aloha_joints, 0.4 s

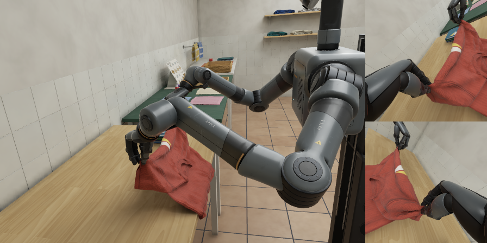R joints 31 34 -16 110 54 -75 -5, 617 -123 215, 13 14 -98, 68 70 19, 0, tips 16 41 124, 24 55 125, 6 53 125, -13 47 121. L joints 22 58 -10 109 73 -64 -10, 613 271 211, 15 -12 -98, -76 62 -19, 0, tips 15 -41 124, 24 -52 125, 6 -53 125, -13 -48 121. Torso joints 667. Base. Camera 296 971 586, 24 -91 -33, -97 -23 -7
[0.383, 1.009, -0.174, 1.902, 1.282, -1.108, -0.166, 0.00, 0.015, -0.041, 0.124, 0.024, -0.052, 0.125, 0.006, -0.053, 0.125, -0.013, -0.048, 0.121, 0.535, 0.594, -0.281, 1.923, 0.944, -1.311, -0.093, 0.00, 0.016, 0.041, 0.124, 0.024, 0.055, 0.125, 0.006, 0.053, 0.125, -0.013, 0.047, 0.121, 0.667, 0.000, 0.000, 0.000]

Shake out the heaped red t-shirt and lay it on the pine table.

[0.428, 0.934, -0.229, 1.773, 1.242, -1.021, -0.231, 0.00, 0.022, -0.079, 0.104, 0.022, -0.028, 0.114, 0.006, -0.041, 0.118, -0.012, -0.048, 0.121, 0.540, 0.546, -0.307, 1.801, 0.881, -1.178, -0.126, 0.00, 0.022, 0.077, 0.104, 0.022, 0.034, 0.115, 0.006, 0.040, 0.118, -0.012, 0.048, 0.120, 0.667, 0.000, 0.000, 0.000]
